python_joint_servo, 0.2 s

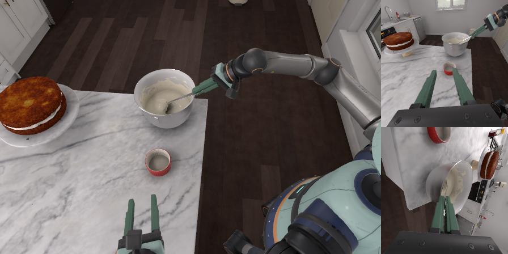R joints 90 19 -69 87 -113 69 -63, 581 36 174, 56 47 -69, 52 45 73, 3. L joints -27 62 78 125 -72 80 -8, 353 387 236, 79 -42 -45, -46 -89 2, 40. Torso joints 309. Camera 153 387 791, 44 -33 -84, -63 -78 -3
right.servo_j([1.572, 0.328, -1.202, 1.516, -1.964, 1.211, -1.093])
right.gripper.move(0.003)
left.servo_j([-0.478, 1.089, 1.361, 2.183, -1.251, 1.390, -0.140])
left.gripper.move(0.040)
torso.move(0.309)

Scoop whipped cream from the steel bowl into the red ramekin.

right.servo_j([1.527, 0.387, -1.195, 1.623, -2.047, 1.132, -1.032])
right.gripper.move(0.000)
left.servo_j([-0.478, 1.088, 1.362, 2.183, -1.251, 1.391, -0.140])
